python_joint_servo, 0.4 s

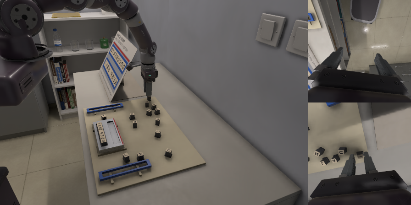R joints 48 73 12 62 0 33 31, 388 -553 880, -1 0 -100, 98 19 -1, 28. L joints -35 21 38 97 0 24 35, 350 -16 1031, 0 0 -100, 0 100 0, 94. Torso joints 867. Base. Camera -559 -495 1381, 86 -8 -51, -9 -100 2
right.servo_j([0.835, 1.280, 0.210, 1.079, -0.008, 0.575, 0.547])
right.gripper.move(0.028)
left.servo_j([-0.613, 0.372, 0.668, 1.685, 0.000, 0.418, 0.613])
left.gripper.move(0.094)
torso.move(0.867)
base.move(0.000, 0.000, 0.000)

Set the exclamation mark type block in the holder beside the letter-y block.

right.servo_j([0.834, 1.312, 0.210, 1.057, -0.008, 0.564, 0.550])
